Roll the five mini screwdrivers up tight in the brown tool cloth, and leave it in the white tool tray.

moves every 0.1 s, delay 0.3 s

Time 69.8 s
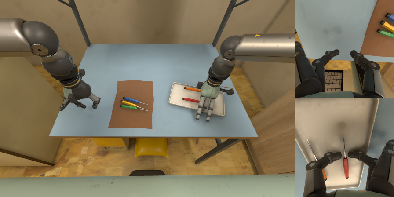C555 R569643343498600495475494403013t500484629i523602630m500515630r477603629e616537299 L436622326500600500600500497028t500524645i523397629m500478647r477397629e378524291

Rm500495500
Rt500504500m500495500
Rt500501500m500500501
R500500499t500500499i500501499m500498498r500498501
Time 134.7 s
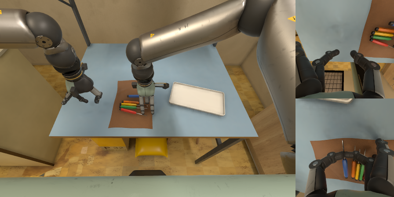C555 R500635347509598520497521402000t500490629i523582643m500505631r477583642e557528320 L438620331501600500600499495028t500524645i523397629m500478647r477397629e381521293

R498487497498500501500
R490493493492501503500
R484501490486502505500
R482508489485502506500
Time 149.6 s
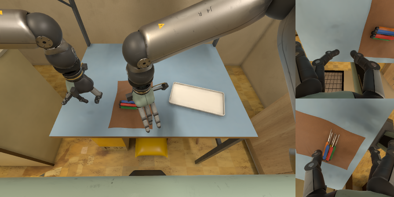C555 R495622324501599511538510408126t500427646i523603629m500573647r477602629e561518317 L438620331501600500600499495028t500524645i523397629m500478647r477397629e381521293

R504503489500481499500t500509500m500491500 L515505485498500500500
R504503489500481499500t500511500m500490500 L515504485498500499500
R504503489500481499500t500510500m500489500 L515504485498500499500
R503503489500481499500t500508500m500489500 L515505486498500500500
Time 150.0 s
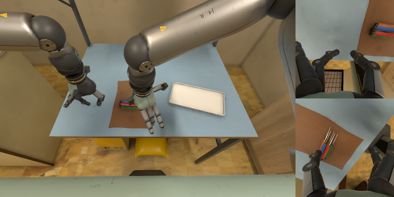C555 R496623322501599511548509413125t500428645i523603629m500570647r477602629e561518317 L441621329501600498600499495028t500524645i523397629m500478647r477397629e382522294

R503503489500481499500t500506500m500489500 L515505486497500500500
R504503490500481499500t500506500m500489500e500496498 L515504486
R504502489500481499500t500506499m500488500 L515505485498500499500
R503502489500481499500t500507499m500488500 L515505485498500499500
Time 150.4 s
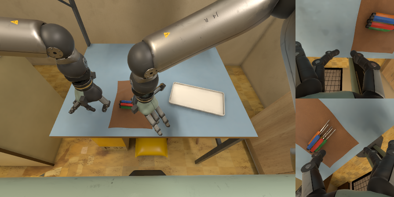C555 R497625318499599511574508433098t500440646i523603629m500556647r477602629e562517317 L448624322501600495600498495028t500524645i523397629m500478647r477397629e385522297

R503503489499482498500t500508499m500488500 L515504485497500499500
R504504489499482498500t500508500m500488500 L515504486
R504503489500481499500t500509500m500488500 L514506486498500500500
R504503490500481500500t500509500m500488500 L513506487498500500500
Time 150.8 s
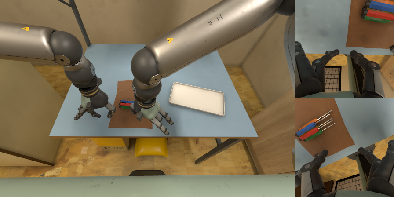C555 R498626313498599510590506457078t500447645i523603629m500543647r477602629e562516316 L454626316502600491600497495028t500524645i523397629m500478647r477397629e388524301

R503504491500482499500t500509500m500488500 L510506491
R503506492500485499500t500509500m500495500 L505506496e505502504
R502509494500491499500t500510500m500495500 L502507498e503502503
R501510496t500511500 L501506499e502503503
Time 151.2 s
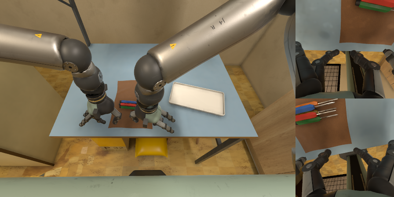C555 R499628309497600509599504484056t500455645i523603629m500529647r477602629e562516316 L459629310503599488600497495028t500524645i523397629m500478647r477397629e392525304

R501506498t500512500 L500504499
R501501499t500512500
Rt500506499i500498502m500489497r500499501
Rt500501500i500500501m500499500r500501500
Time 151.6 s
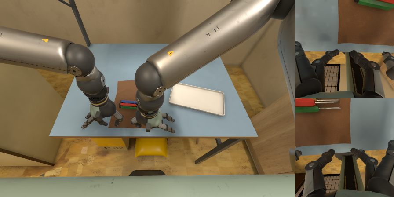C555 R499631307497600509600503496042t500464645i523603629m500524647r477602629e560518317 L460631310503599488600497495028t500524645i523397629m500478647r477397629e394526306

R500500500t500502500m500501500 L501500500
R498505503t500503500 L503504503
R497510506 L504509506499500501500
R497512507i500502498 L504511506
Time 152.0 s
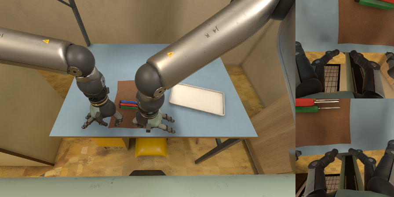C555 R500632307497600509600503495027t500473645i523603629m500518646r477603629e560518317 L460632310503599488600497495028t500524645i523397629m500478647r477397629e394527306

R497511505500500499500i500502498 L504510505500500501500
R498508502 L503508502
R500505500 L501506500
R501505499 L501505499
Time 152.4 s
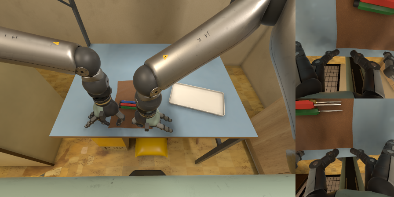C555 R498636310497600509600503495028t500476645i523601631m500522646r477601630e559521318 L461635312502599487600497495028t500524645i523397629m500478647r477397629e396529308

R501505499i500503497 L501505499
hold
L500500500
R500500499
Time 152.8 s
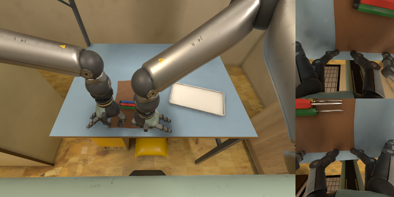C555 R498639310498600509600502495028t500476645i523601631m500522646r477601630e557524319 L462639313501599487600498495028t500524645i523397629m500478647r477397629e398531310

hold
hold
R501500499 L501501499
R501501499 L501502499
R501502499 L501502498
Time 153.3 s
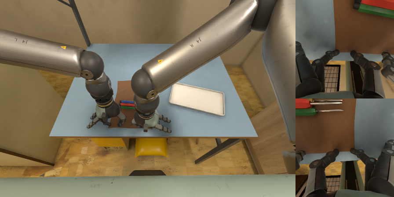C555 R498640311498600509600502495028t500476645i523601631m500522646r477601630e557524319 L462640313501599487600498495028t500524645i523397629m500478647r477397629e398532310

R500502499 L501502498
R499502499 L502502499
R498502499 L503502499
R497502499m500500501 L504502499
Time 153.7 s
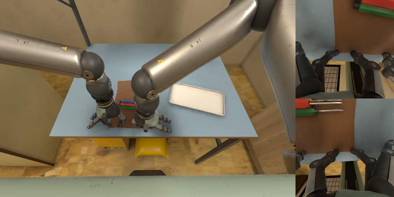C555 R498640311498600509600502495028t500476645i523601631m500522646r477601630e557525319 L462640313501599487600498495028t500524645i523397629m500478647r477397629e398532310

R497502499t500502500i500502498m500497500r500501499 L504502499
R496502500t500505498i500499500m500492498r500499501 L505502499t500499500
R496502500t500508497i500496503m500486496r500495504 L505502498t500496499i500502502m500507499r500502502
Rt500507498i500494505m500488497r500493506 Lt500492498i500505504m500512497r500505504
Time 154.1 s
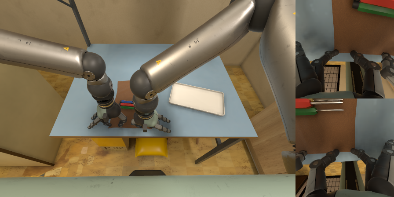C555 R497640311499600509600501495029t500477645i523601631m500523646r477601630e555525319 L462641313501599488600499495030t500524645i523397629m500476646r477397629e399532311

Rt500504499i500494504m500495499r500493506 Lt500491497i500506505m500516495r500506505
Rt500501501m500501501r500494505 Lt500493498i500506505m500511497r500506505
Ri500499500m500503502r500497502 Lt500496500i500506505m500503500r500506505
Rt500501501i500499500m500501501r500501499 L500500499t500497500i500506505m500500501r500506505
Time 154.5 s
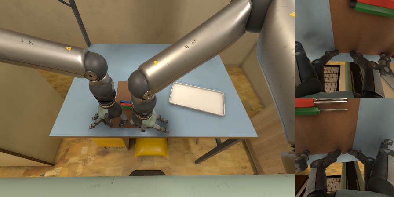C555 R496641311499600509600502495013t500482643i523594636m500513643r477597634e555525319 L464641313501599488600499495024t500521644i523399630m500480645r477399630e400532311

Rt500509498i500498501m500489496 L500501499t500489497m500511496
R501501499t500518492i500496502m500475487r500499500 L500502499t500480491i500502501m500525486r500502501
R501502499t500524489i500494504m500469482r500496503 Lt500477489i500502501m500529483r500502501
Rt500522489i500493504m500476486r500493504 Lt500477489i500502501r500502501
